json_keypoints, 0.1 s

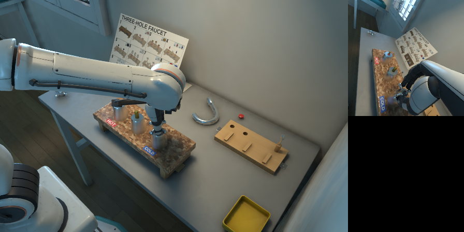R 487 -96 174, 0 1 -100, 71 70 1, 34, tips 22 38 176, 33 91 178, 9 95 178, -14 61 80, -31 59 72. Base. Camera 86 -519 777, 54 47 -70, 66 -76 -1
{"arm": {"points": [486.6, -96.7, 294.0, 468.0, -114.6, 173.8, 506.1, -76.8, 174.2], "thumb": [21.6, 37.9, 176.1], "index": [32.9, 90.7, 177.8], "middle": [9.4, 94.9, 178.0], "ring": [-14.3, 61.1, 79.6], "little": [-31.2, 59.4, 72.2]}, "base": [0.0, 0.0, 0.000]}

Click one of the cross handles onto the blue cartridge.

{"arm": {"points": [486.2, -96.3, 295.2, 466.9, -115.0, 175.0, 506.3, -75.9, 175.4], "thumb": [21.6, 36.9, 176.1], "index": [32.9, 92.7, 177.8], "middle": [9.5, 95.2, 177.7], "ring": [-14.5, 61.4, 79.4], "little": [-30.6, 59.4, 72.0]}, "base": [-0.1, 0.0, 0.000]}
